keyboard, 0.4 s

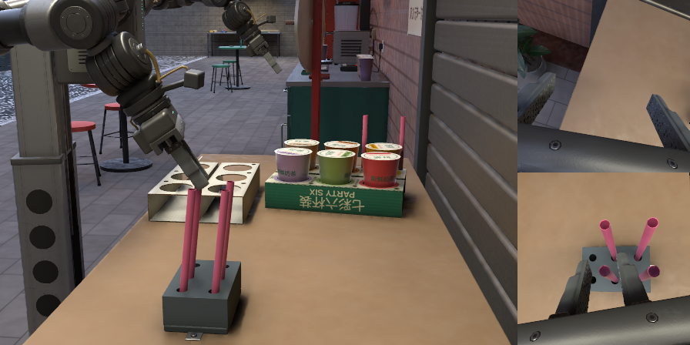R -93 242 948, 54 84 7, 9 2 -100, 30. L 58 162 2079, 61 79 2, 2 1 -100, 104. Base. Camera 469, 0 24 97, 100 0 0

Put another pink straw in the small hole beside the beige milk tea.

R> a2 f16
